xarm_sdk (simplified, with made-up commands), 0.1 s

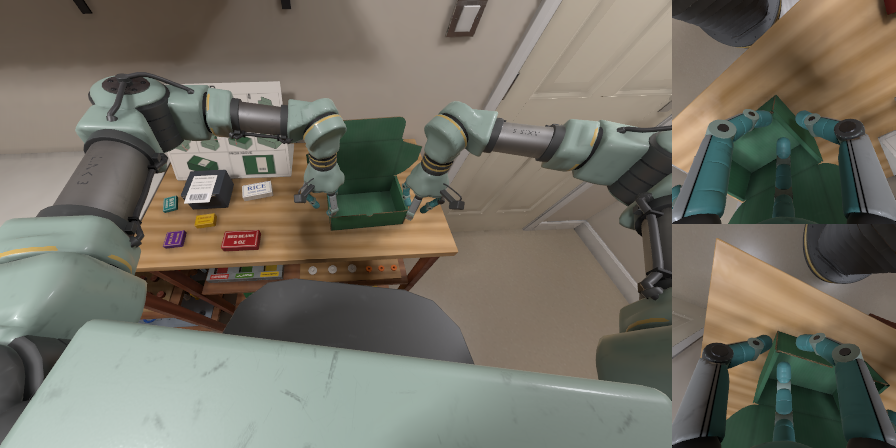R 489 -168 969, -1 0 -100, -6 100 0, 33, tips 0 -24 146, 21 12 147, -21 12 146. L 476 74 971, 0 1 -100, -5 100 1, 32, tips 0 24 147, 21 -12 147, -21 -13 147. Base. Head 6 56. Camera 101 2 1458, 54 6 -84, 11 -99 0
right.set_servo_cartesian([488.7, -168.4, 969.1, 179.9, -0.4, -176.7])
right.set_gripper_position(195)
right.move_thumb(0.0, -23.9, 146.4)
right.move_index(21.2, 12.5, 147.0)
right.move_middle(-21.1, 12.1, 146.3)
left.set_servo_cartesian([476.1, 73.6, 971.2, 179.5, 0.0, -177.1])
left.set_gripper_position(194)
left.move_thumb(0.0, 24.1, 146.9)
left.move_index(20.7, -12.2, 146.9)
left.move_middle(-20.9, -12.8, 147.1)
base.move(0.0, 0.0, 0.0)
head.move(6.2, 56.5)

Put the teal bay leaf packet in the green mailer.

right.set_servo_cartesian([486.3, -163.8, 971.1, 180.1, -0.3, -176.7])
right.set_gripper_position(193)
right.move_thumb(0.0, -23.6, 147.0)
right.move_index(20.8, 12.4, 146.9)
right.move_middle(-21.3, 12.6, 146.6)
left.set_servo_cartesian([473.6, 77.9, 972.1, 179.7, 0.2, -177.1])
left.set_gripper_position(197)
left.move_thumb(0.0, 24.3, 146.9)
left.move_index(20.8, -12.6, 147.2)
left.move_middle(-21.0, -12.5, 147.1)
base.move(-0.7, 0.7, 0.1)
